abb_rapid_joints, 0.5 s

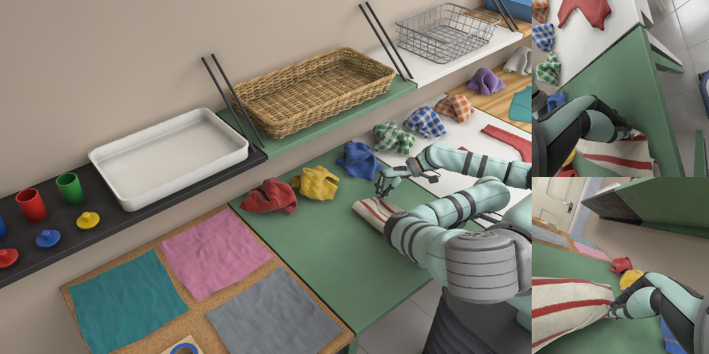R joints 34 31 -28 77 100 -50 -20, 546 -100 44, 0 50 -86, 71 61 35, 0, tips 12 32 106, 16 42 106, 3 40 105. L joints 65 -6 -81 83 76 -130 91, 320 -110 36, 0 62 -79, -71 56 43, 0, tips 12 -37 105, 19 -42 106, 4 -37 104. Torso joints 238. Base. Camera -129 776 1028, 63 -43 -65, -58 -81 -4
T_ROB_R: MoveAbsJ [34.2,30.7,-27.7,77.3,99.5,-50.3,-20.0], vmax, fine, tool0;
T_ROB_R: g_MoveTo 0.0;
T_ROB_R: Set_thumb [12.3,32.5,106.2];
T_ROB_R: Set_index [16.0,42.5,105.5];
T_ROB_R: Set_middle [3.3,39.8,105.3];
T_ROB_L: MoveAbsJ [64.9,-6.4,-81.1,83.1,76.1,-129.6,91.4], vmax, fine, tool0;
T_ROB_L: g_MoveTo 0.0;
T_ROB_L: Set_thumb [11.6,-37.5,104.5];
T_ROB_L: Set_index [19.3,-42.4,105.6];
T_ROB_L: Set_middle [3.9,-37.2,104.1];
Set_torso [237.9];
Set_base [0.0,0.0,0.0];

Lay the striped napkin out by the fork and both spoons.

T_ROB_R: MoveAbsJ [33.3,30.3,-26.3,74.3,102.5,-51.3,-24.9], vmax, fine, tool0;
T_ROB_R: Set_thumb [14.1,50.5,100.4];
T_ROB_R: Set_index [16.2,31.9,101.8];
T_ROB_R: Set_middle [3.4,36.0,103.4];
T_ROB_L: MoveAbsJ [68.2,-8.3,-84.8,78.6,75.7,-122.4,89.9], vmax, fine, tool0;
T_ROB_L: Set_thumb [15.0,-58.3,94.2];
T_ROB_L: Set_index [15.5,-25.8,97.4];
T_ROB_L: Set_middle [4.1,-33.2,101.7];
Set_base [-0.1,0.0,0.0];
